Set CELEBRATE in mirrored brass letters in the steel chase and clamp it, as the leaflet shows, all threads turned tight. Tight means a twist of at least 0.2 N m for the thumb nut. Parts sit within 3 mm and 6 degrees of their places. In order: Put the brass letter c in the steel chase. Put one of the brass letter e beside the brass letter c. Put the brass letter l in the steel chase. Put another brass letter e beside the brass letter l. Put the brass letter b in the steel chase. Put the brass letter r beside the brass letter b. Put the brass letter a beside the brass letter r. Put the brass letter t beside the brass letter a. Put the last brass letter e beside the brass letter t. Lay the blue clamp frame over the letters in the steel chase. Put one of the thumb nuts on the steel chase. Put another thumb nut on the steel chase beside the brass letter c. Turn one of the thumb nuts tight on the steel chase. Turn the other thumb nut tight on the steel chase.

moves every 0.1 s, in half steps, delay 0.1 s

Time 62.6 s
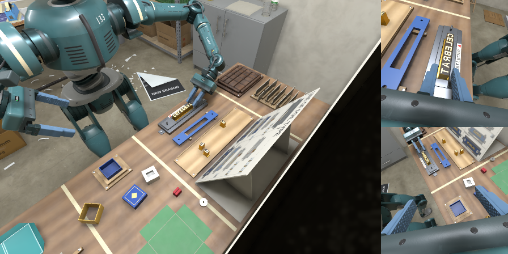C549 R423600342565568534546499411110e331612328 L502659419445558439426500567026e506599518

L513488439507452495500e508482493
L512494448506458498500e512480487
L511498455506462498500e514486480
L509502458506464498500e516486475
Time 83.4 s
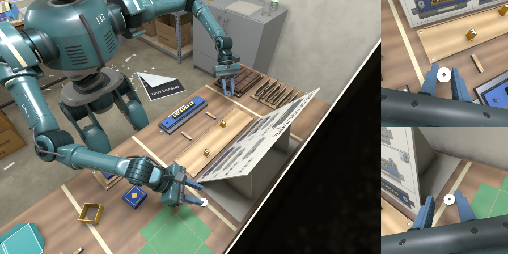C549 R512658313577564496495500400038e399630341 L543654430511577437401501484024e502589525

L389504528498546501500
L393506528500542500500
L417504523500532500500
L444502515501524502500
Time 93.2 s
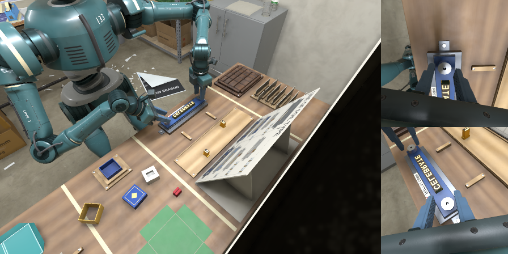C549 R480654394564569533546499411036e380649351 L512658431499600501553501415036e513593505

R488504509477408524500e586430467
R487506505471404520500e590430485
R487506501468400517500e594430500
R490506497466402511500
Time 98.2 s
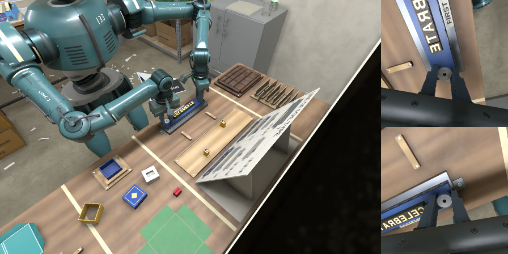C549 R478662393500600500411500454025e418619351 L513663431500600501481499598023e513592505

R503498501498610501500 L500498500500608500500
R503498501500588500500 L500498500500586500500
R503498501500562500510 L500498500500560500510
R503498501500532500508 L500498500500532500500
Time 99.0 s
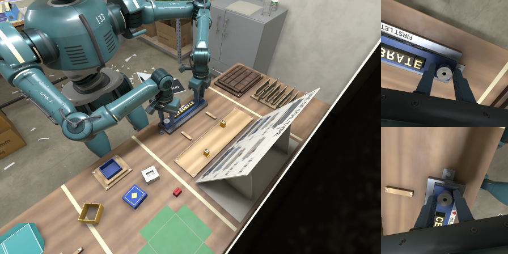C549 R479662393500600500405500531033e418622353 L513663432500600501557500582033e514592505

R500500500500442500500 L498502501500442500500
R500500500500416500500 L500502500500416500500e501494502
R500500500500398500500 L500500500500398500500
R500500500503392501500 L499498498500392500500
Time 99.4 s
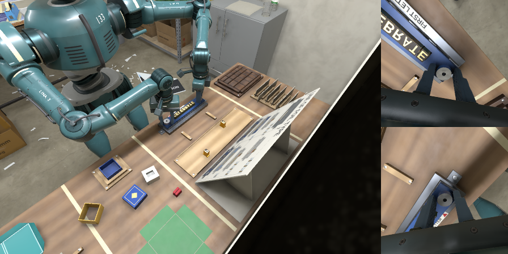C549 R479662393500600499402500482033e418619351 L513663432500600501511500599033e514591505

R499500498501390502500 L500500500500390500500
R499500498500388500500 L500500500500388500500
R500500500502388499500 L501500502500386500500
R500500500502388499500 L500500500500388500500
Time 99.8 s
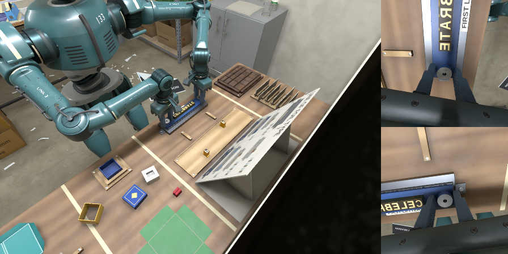C549 R479662393500600500448499415033e419614348 L513663431500600501434499575033e513592505

R500500500500390500500 L500500500500390500500e501496502
R500500500500390500500 L500500500500390500500
R500500500500388500500 L500500500500388500500
R500500500503388501500 L500500500500388500500
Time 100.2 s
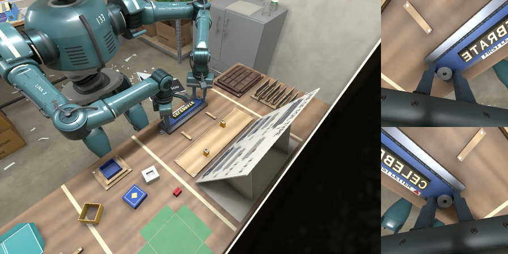C549 R479662393500600500528500404033e420609347 L513663431499600501400499501033e513592505

R500500500503390501500 L500500500500388500500
R500500500500388500500 L500500500500388500500
R500500500500388500500 L500500500500388500500e500498500
R500500500500388500500 L500500500500388500500
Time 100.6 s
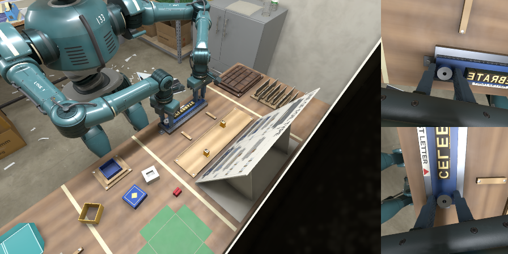C549 R479662393500600500590500457033e421605346 L513663432499600501433500426033e513594505

R500500500502390499500 L500500500500390500500
R500500500503388501500 L500500500500388500500
R500500500500388500500e502494499 L500500500500388500500
R500498500500390500500 L500500500500390500500e501496502
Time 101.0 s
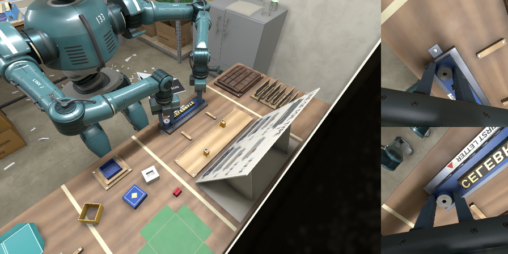C549 R479662393500600500593500538033e422602345 L513663432500600500510500401033e513594505

R500500500500392500500 L498500501500392500500
R500500500500406500500 L500500500500406500500
R500500500501428502500 L500502500501428502500
R502500499501458502500 L500500500500458500500
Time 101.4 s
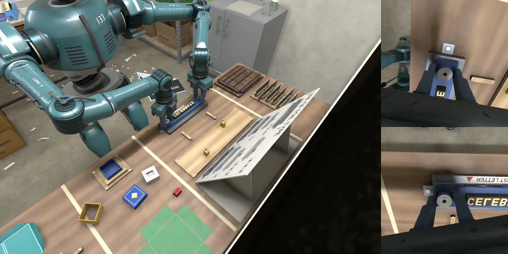C549 R479662393500600500543500590033e422600345 L513663432500600500575501433033e513594505

R500500500 L500500500500486500500
L500500500
R500500500500500500467 L500500500500500500467
hold
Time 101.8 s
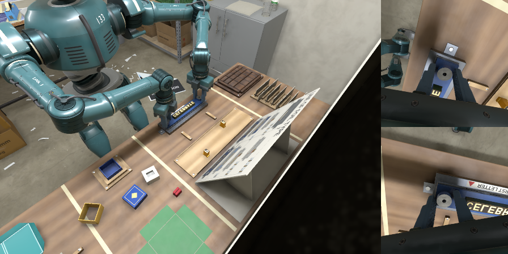C549 R479662393499600500531500595033e422599346 L513663432499600500582501443033e513595505

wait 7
R499500503
hold
hold
R499500503500530500500 L500500500500530500500
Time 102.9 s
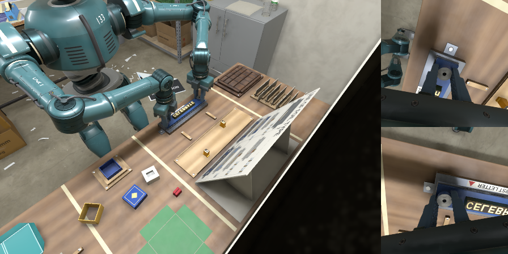C549 R479662393499600500531501595025e422599346 L513663431500600500582500443023e513595505

R499500503500562500500 L500500500500562500500
R499500503499586498500 L500500500500586500500
R499500503499602498500 L500500500500602500500
R499500503500610500500 L498500501500608500500e501494497
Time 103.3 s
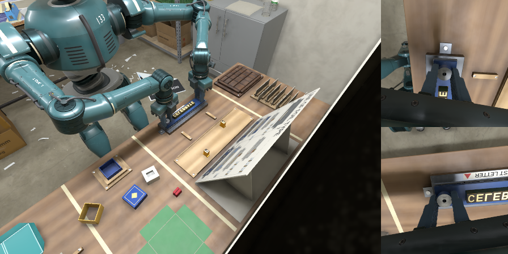C549 R479662393500600500566500575025e422600345 L513663431500600500553500415023e513595505

R499500503500612500500 L498500501500612500500
R499500503500610500500 L498500501500610500500
R499500503500614500500e497520503 L498500501500612500500
R501500502500612500500 L498500501500612500500
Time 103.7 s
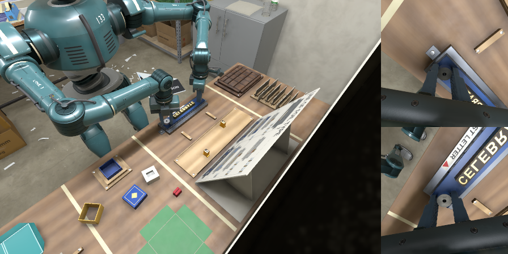C549 R479662393500600500600500503025e421603345 L513663431499600500474500404023e513594505

R501500502500612500500 L498500501500612500500
R501500502500614500500 L498500501500612500500e502490499
R501500504500614500500 L498500501500612500500
R501498504500612500500 L499500503500610500500
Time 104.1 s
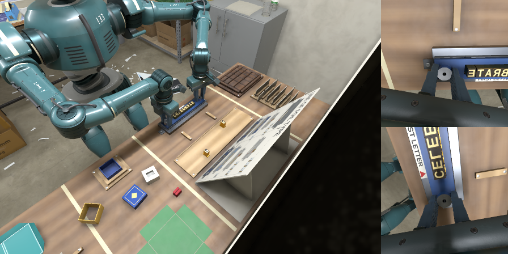C549 R478662393500600500569500427025e421606346 L513663431499600501411500455023e513593505

R501498504500612500500 L499498503500612500500
R501498502498612501500e497524508 L501498502500612500500
R501498502497614499500 L501498502498612501500
R501498502499612498500 L501498502498610501500
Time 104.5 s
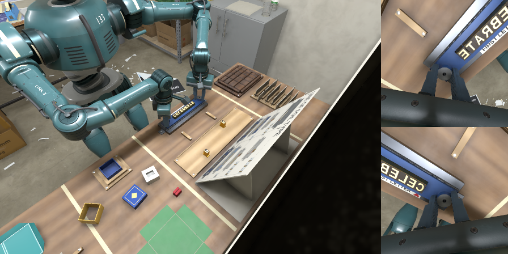C549 R478662393499600500493500400025e420611347 L513663431499600501407499537023e513593505

R501498502500612500500 L501498502500610500500e501492502
R501498502498612501500 L501498502499612498500
R501498502500610500500 L501498502499612498500
R501498502500610500500 L501498502500610500500
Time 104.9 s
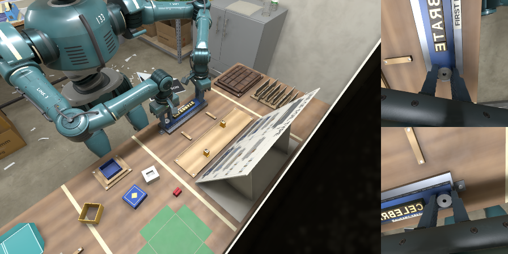C549 R478662393500600500420500440025e419615349 L513663431499600501465499594023e514592505

R501498502498608501500 L500498500500608500500
R501498502498594501500 L500498500500594500500e502490499
R501498502500574500510 L500498500498574501510
R501498502500542500508 L500498500498540501500
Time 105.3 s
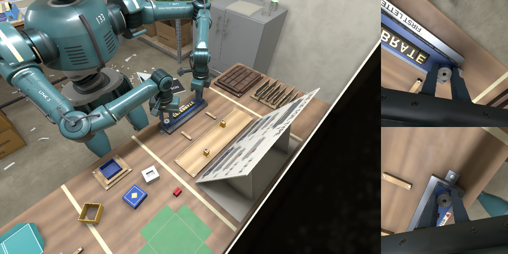C549 R478662393500600500401500513025e418620351 L513663431499600501541500591023e514591504

L500498500500512500500
L500500500500502500500
R500500500500494500500 L500500500500496500500
R500500500500470500500 L500500500500470500500
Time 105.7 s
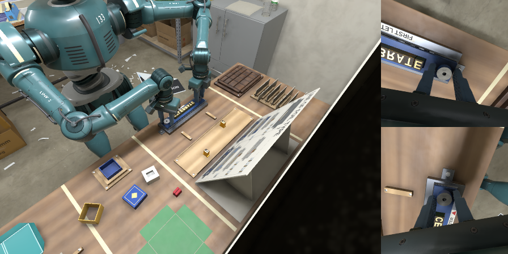C549 R479662394500600500405500532033e418621352 L513663432499600500557500582033e514591504

R500500500500442500500 L500500500500442500500
R499500498500416500500 L500500500500416500500
R499500498502398499500 L500500500500398500500
R500500500502390499500e503482490 L500500500500390500500
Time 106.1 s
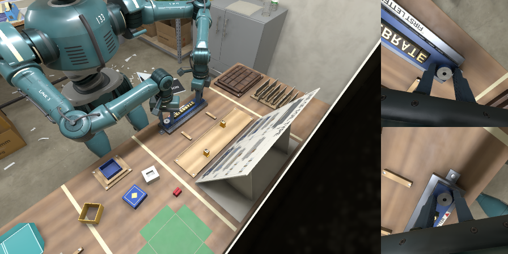C549 R479662394500600500400500492033e419618350 L513663432499600500521500598033e514591505

R500500500500388500500 L500500500500388500500
R500500500500388500500 L500500500500388500500
R499500498500390500500 L501500502500390500500e500496500
R500500500501390502500 L501500502500388500500
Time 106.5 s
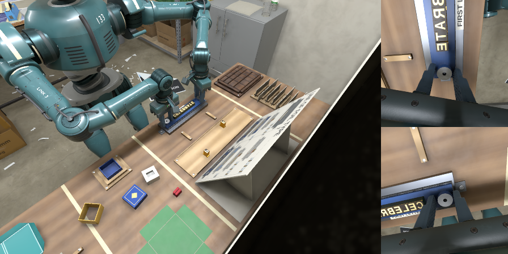C549 R479662393500600500439500421033e420613348 L512663431499600500442499581033e513593505

R500500500501390502500 L500500500500390500500
R500500500502388499500 L500502500500388500500
R500500500502388499500 L500500500500388500500
R500500500500388500500 L500500500500388500500
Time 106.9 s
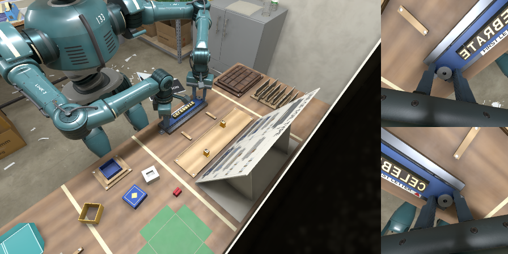C549 R479662393500600500517500402033e420609347 L513663432500600500401500512033e513593505

R500500500500390500500 L500500500500390500500e500500500
R500500500502388499500 L500500500500390500500
R500500500503390501500e501492497 L499500498500390500500
R500500500500388500500 L500500500500388500500
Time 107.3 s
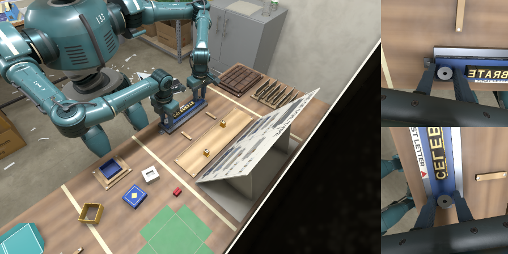C549 R479662393500600500585500447033e421605346 L513663432500600500425500434033e513593505

R500500500500390500500 L500500500500388500500e500500500
R500498500500390500500 L500500500500390500500
R500500500500388500500 L499500498500388500500
R500500500501388502500 L500500500501388502500
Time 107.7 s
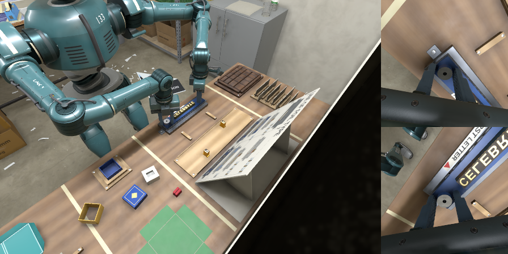C549 R479662393500600500596500528033e422602346 L513663432500600500499500400033e513594505

R500500500501392502500 L500500500500392500500e501496502
R500500500502406499500 L501500502500406500500
R500500500502428499500 L500498500500428500500
R500500500500460500500 L500500500500458500500
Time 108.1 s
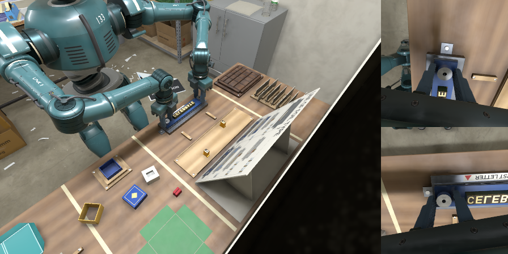C549 R479662394500600500548500588033e422600345 L513663432500600500570501429033e513594505

R500500500
R500500500500498500500
R500500500500500500467 L500500500500502500467
hold
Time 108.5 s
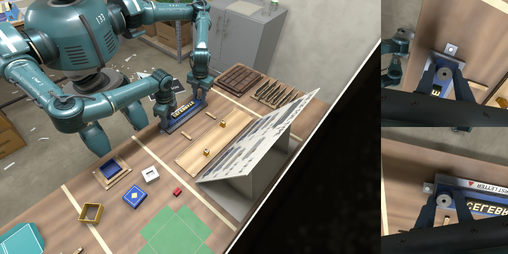C549 R479662394500600500531500595033e422599345 L513663432500600500582500443033e513595505

hold
hold
R501500502500504500500 L500500500500504500500
R501500502500528500500 L500500500500528500500
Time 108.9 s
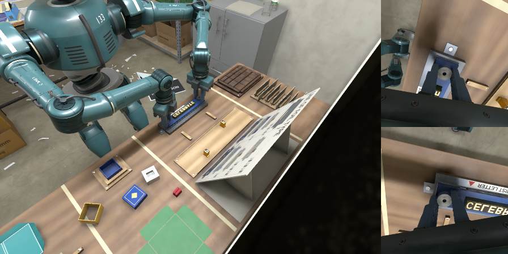C549 R479662393500600500532500595024e422599345 L513663432500600500582500443024e513595505

R501500502500558500500 L500500500500558500500
R501500502500586500500 L500500500500584500500
R501500502500604500500 L498500501500602500500
R501500502500610500500e496518501 L498500501500610500500
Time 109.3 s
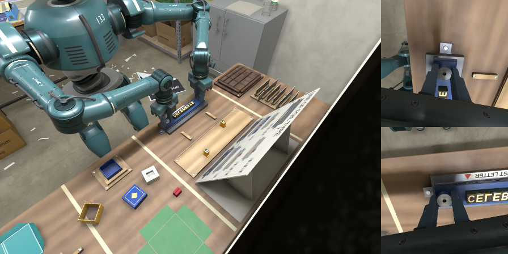C549 R479662393500600500565500576024e422600345 L513663431500600500554501416023e513595505

R501500502500612500500 L498500501500612500500
R501500502498612501500 L498500501500610500500
R501500502498612501500 L498500501500610500500e502490499
R501500502499614498500 L498500501500612500500
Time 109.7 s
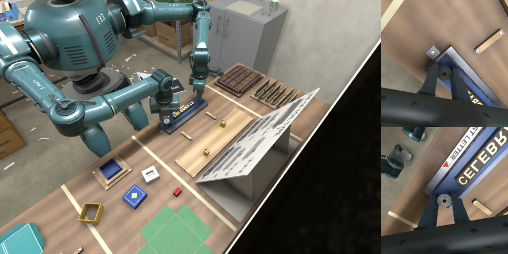C549 R479662393499600500600501503024e421603346 L513663431500600500474500403023e513594505

R501500502499614498500 L498500501500614500500
R500500500500610500500 L499500503500612500500
R500500500500610500500 L499500503500610500500
R498500501498610501500 L499500503500610500500
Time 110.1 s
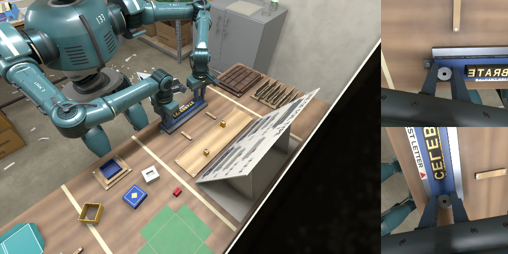C549 R479662393500600500569500427023e421606346 L513663431499600500410500456023e513593505

R498500501500612500500 L499500503500610500500e501492497
R499498503500612500500e496524506 L501500502500610500500
R499498503498610501500 L501500502500612500500
R499498503498610501500 L501500502500612500500
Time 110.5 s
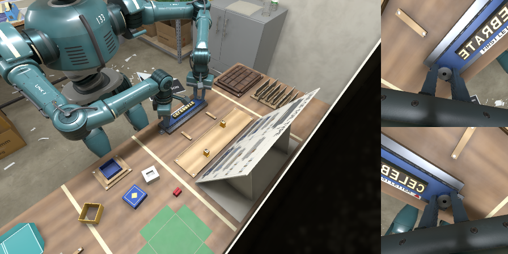C549 R479662393500600500492500400023e420610347 L513663431499600501407499536023e514592505

R499498503500612500500 L501498502500612500500
R499498503500610500500 L501498502498610501500
R500498504498610501500 L501498502498610501500
R500498504498610501500 L501498502500610500500e501492497
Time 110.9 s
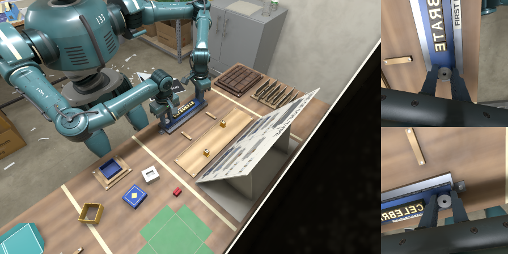C549 R479662393500600500420500440023e419614348 L513663431499600501465499594023e513592505

R500498504500608500500e496528517 L500498500500608500500
R500498504500594500500 L500498500500594500500
R500498504500572500510 L500498500500574500510
R502498506500542500500 L500498500500544500500
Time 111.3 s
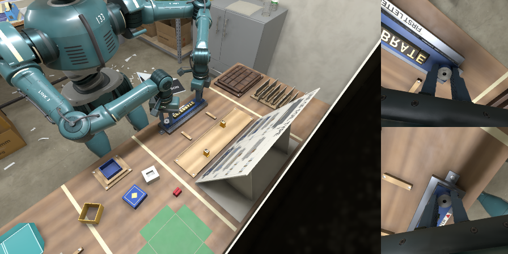C549 R478662393500600500401500513023e418620351 L513663432499600501540500591023e514591504

R501500502
R499500498500502500500
hold
R500500500
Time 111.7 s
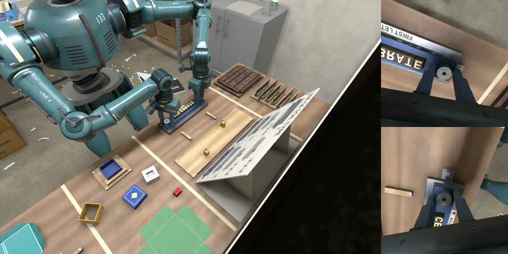C549 R479662394500600500405500531033e418621352 L513663432499600501557500582033e514591504

hold
hold
R500500500500470500500 L500500500500470500500
R500500500500438500500 L500500500500438500500
R500500500500414500500 L501500502500414500500
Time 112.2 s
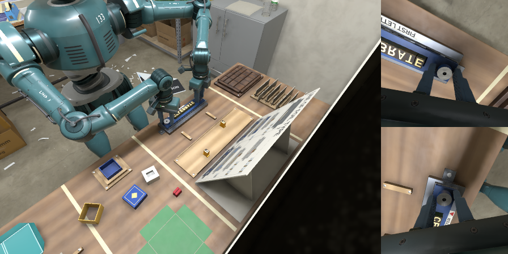C549 R479662394500600500401500516033e418620351 L512663431499600501544500590033e514591504

R500500500500398500500 L500500500500398500500
R499500498500390500500 L500500500500390500500e500500500
R499500498501390502500 L500500500500390500500
R500500500503388501500 L500500500500388500500
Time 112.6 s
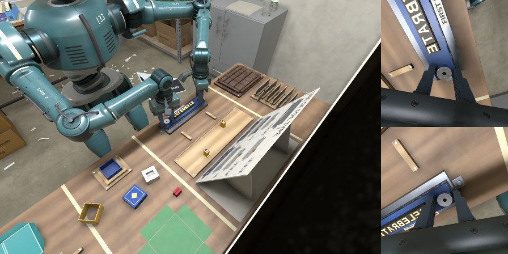C549 R478662393500600500417500444033e419615349 L513663432499600501470499595033e514592505

R501498502502390499500 L500500500500390500500
R500500500500390500500 L500500500500390500500
R500500500500390500500 L500500500500388500500e500498500
R500500500500388500500 L500500500500388500500
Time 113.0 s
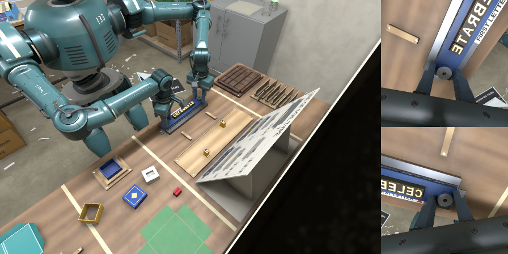C549 R479662393500600500486500401033e420610347 L513663432499600500409499542033e513593505

R500500500502388499500 L500500500500390500500
R500500500502388499500 L500500500500388500500
R500500500500388500500 L500500500500388500500
R500500500500390500500e502490499 L500500500500390500500e503498501
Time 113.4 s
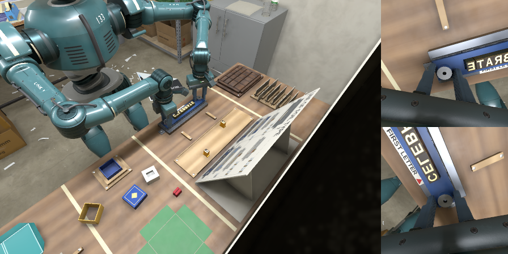C549 R479662394500600500565500424033e421606346 L513663431500600500408500460033e513593505

R500500500501390502500 L500500500501388502500
R499500498501390502500 L500500500501388502500
R500500500500388500500 L500500500500390500500
R500500500502388499500 L500500500500390500500
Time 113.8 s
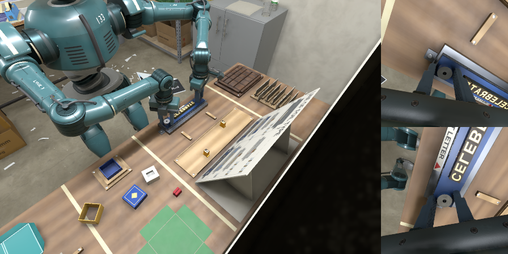C549 R479662393500600500600500497033e421603346 L513663432499600500469500405033e513594505

R500500500502390499500 L498500501500390500500e500498500
R500500500500390500500 L500500500500388500500
R500500500501392502500 L500500500500392500500
R500500500501406502500 L501502502501406502500
